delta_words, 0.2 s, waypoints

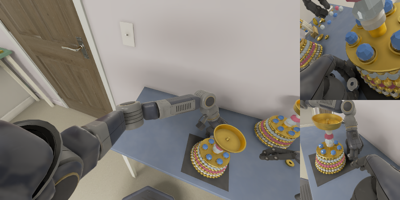R 418 486 93, -46 88 -16, -33 0 95, 96, tips 15 -16 120, 21 106 124, 4 110 123, -13 110 120, -27 105 102. L 306 611 275, 0 100 0, -86 0 52, 25, tips 15 -26 124, 24 -66 125, 6 -65 125, -10 -40 65, -21 -40 59. Base. Camera 627, 0 76 65, 100 0 0

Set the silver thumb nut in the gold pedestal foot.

R right 0t500499500i500504498m500500500r500499500l500502498 L left 1 away 1 tipaway 0 close 16t501484495i499508498m500508497r500500497l500500497 B500500500
